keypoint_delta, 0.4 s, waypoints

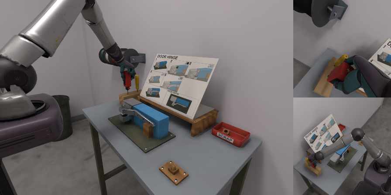R -131 230 984, -3 100 3, 81 1 58, 36, tips 21 20 125, 24 71 126, 6 71 126, -10 44 56, -22 42 51. Base. Camera 416, 0 35 94, 100 1 0

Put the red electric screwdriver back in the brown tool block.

R499510500513499508489499491t500524494i498488497m499489496r500500500l501500500 B500500500
